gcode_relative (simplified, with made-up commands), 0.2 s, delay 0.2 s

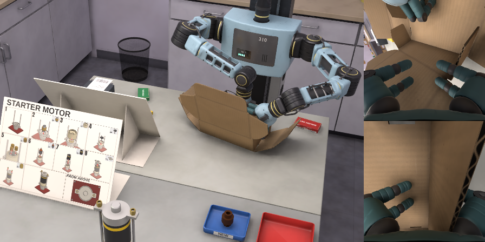R 399 57 0, -2 0 -100, -99 13 2, 41, tips 19 -28 113, 19 29 113, -19 28 112, -19 -28 113. L 558 117 104, 2 -71 -71, 10 71 -70, 39, tips 19 27 112, 19 -28 112, -19 -28 112, -19 28 113. Base. Camera 2009 495 1124, -76 -33 -56, -42 91 3

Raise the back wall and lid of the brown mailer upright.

T1 G91 G1 X0.0 Y0.0 Z0.0 A0.0 B0.0 C0.0 S44.9
T2 G91 G1 X-15.6 Y1.6 Z-1.8 A-0.2 B0.4 C-0.3 S40.8
